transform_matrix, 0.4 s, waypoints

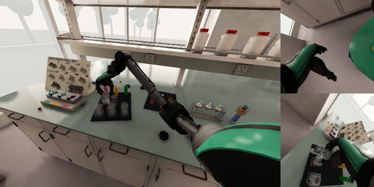R 591 -127 1053, 0 -1 -100, 67 74 -1, 35, tips 16 22 124, 23 73 125, 6 71 124, -11 43 56, -22 42 51. L 133 314 416, -14 16 -98, -99 7 15, 96, tips 15 12 123, 21 -106 124, 4 -106 125, -13 -107 122, -28 -104 102. Base. Head -32 28. Camera 130 -42 1343, 69 -47 -54, -53 -85 6
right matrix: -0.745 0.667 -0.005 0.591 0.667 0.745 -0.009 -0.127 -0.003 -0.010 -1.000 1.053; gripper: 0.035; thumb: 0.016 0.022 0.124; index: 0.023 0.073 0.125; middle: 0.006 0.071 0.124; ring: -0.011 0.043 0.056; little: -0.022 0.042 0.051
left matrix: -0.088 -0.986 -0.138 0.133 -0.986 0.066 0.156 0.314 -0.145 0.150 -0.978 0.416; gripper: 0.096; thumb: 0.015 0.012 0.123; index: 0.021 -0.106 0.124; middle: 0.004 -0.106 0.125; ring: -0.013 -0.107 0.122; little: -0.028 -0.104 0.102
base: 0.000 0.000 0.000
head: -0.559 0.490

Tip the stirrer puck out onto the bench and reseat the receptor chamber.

right matrix: -0.744 0.668 0.003 0.584 0.668 0.744 -0.004 -0.132 -0.005 -0.001 -1.000 1.057; gripper: 0.020; thumb: 0.017 0.038 0.121; index: 0.023 0.062 0.123; middle: 0.006 0.065 0.123; ring: -0.010 0.043 0.056; little: -0.021 0.041 0.052
left matrix: -0.087 -0.988 -0.131 0.131 -0.985 0.066 0.161 0.312 -0.151 0.143 -0.978 0.419
base: -0.054 -0.051 0.065
head: -0.555 0.490
